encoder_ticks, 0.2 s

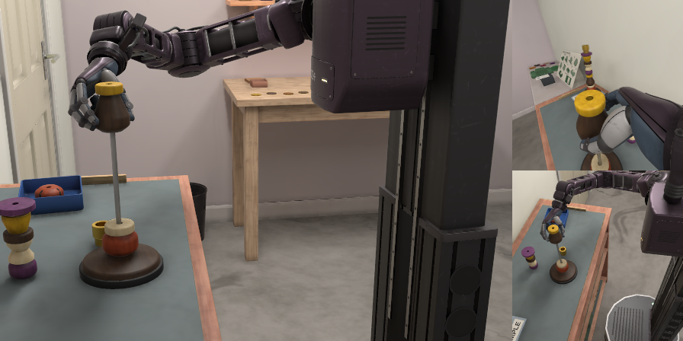R joints 64 40 -60 108 -94 53 -135, 473 28 1134, -34 61 -71, 88 48 0, 50, tips 13 7 105, 20 70 105, 5 70 105, -8 35 48, -18 34 44. Torso joints 770. Base. Camera 477 1033 1359, -22 -93 -30, -97 23 0
2779,2498,1361,3276,974,2653,517,50,13,7,105,20,70,105,5,70,105,-8,35,48,-18,34,44,770,0,0,2048

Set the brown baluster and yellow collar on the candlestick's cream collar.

2744,2499,1350,3268,957,2627,491,35,14,26,103,19,60,105,5,60,103,-8,35,48,-18,34,44,770,0,0,2048
